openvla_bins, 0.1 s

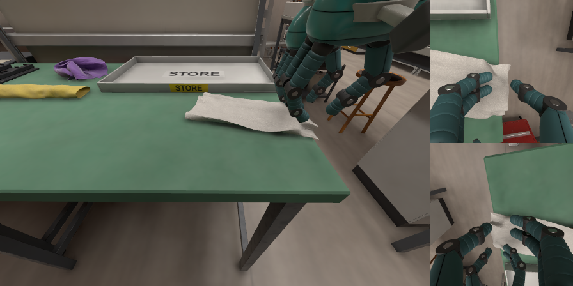R 152 -53 227, 13 63 76, -99 4 14, 27, tips 0 -23 145, 12 21 147, -12 22 147. L 178 -98 322, 13 73 67, 99 -3 -16, 28, tips 0 23 145, 12 -22 147, -12 -22 147. Base. Head 0 43. Camera 183, 0 -73 -68

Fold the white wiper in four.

128 128 128 128 128 128 55 128 128 128 128 128 128 128 128 128 127 126 126 128 128 128 55 128 128 128 128 128 128 128 128 128 128 128 128 128 128
